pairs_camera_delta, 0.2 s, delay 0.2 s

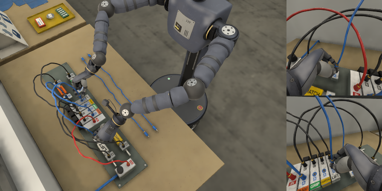R -340 -3 1235, -4 93 36, -100 -2 -7, 0, tips 15 36 124, 16 58 126, 7 45 63, -10 43 56, -22 42 51. L -235 193 1130, -59 27 76, 35 -76 54, 0, tips 16 -37 124, 16 -58 126, 6 -45 62, -10 -43 56, -22 -42 51. Base. Camera 1155, 2 -53 -85

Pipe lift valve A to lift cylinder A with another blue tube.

R: position x=+0 y=+1 z=+3 rotation rx=-0.2 ry=-0.2 rz=+0.3 grip=-1 thumb thumb_x=+2 thumb_y=+14 thumb_z=-5 index index_x=+3 index_y=-15 index_z=-6 middle middle_x=+0 middle_y=+0 middle_z=-1 ring ring_x=+0 ring_y=+0 ring_z=+0 little little_x=+0 little_y=+0 little_z=-1 | L: position x=+1 y=+1 z=+3 rotation rx=-0.6 ry=-0.4 rz=-0.2 thumb thumb_x=+0 thumb_y=-13 thumb_z=-5 index index_x=+2 index_y=+16 index_z=-6 middle middle_x=+0 middle_y=+0 middle_z=+1 ring ring_x=+0 ring_y=+1 ring_z=+0 little little_x=+0 little_y=+0 little_z=-1 | base forward=+0 left=+0 turn_left=+0.0
